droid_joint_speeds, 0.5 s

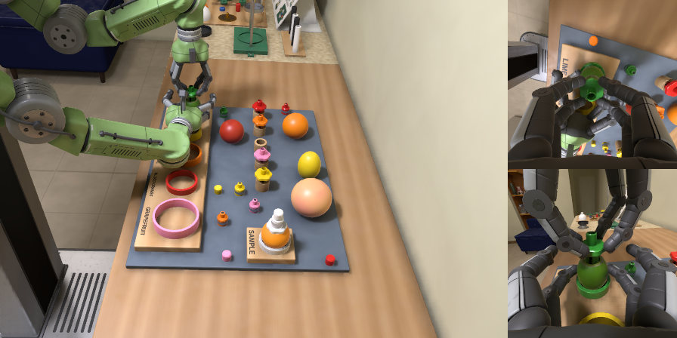R joints -27 -16 54 25 119 -69 -8, 412 205 943, 9 99 -10, 100 -9 0, 100, tips 19 -59 147, 18 58 147, -18 30 149, -18 -31 150. L joints 2 -30 62 81 62 -150 -107, 413 210 980, 0 0 -100, 97 24 0, 17, tips 18 16 146, 18 -17 145, -18 -18 146, -18 16 146. Torso joints 823. Base. Camera 519 -843 1604, 6 76 -65, 100 -3 6

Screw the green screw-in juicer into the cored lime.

[0.00, 0.00, 0.03, -0.04, 0.01, 0.00, -0.01, 0.20, 0.000, 0.000, 0.000, 0.000, 0.000, 0.000, 0.000, 0.000, 0.000, 0.000, 0.000, 0.000, 0.00, 0.01, -0.05, 0.04, -0.01, 0.01, -1.07, 0.98, 0.000, 0.000, 0.000, 0.000, 0.000, 0.002, 0.000, 0.000, 0.000, 0.000, 0.000, 0.000, 0.000, 0.000, 0.000, 0.000]
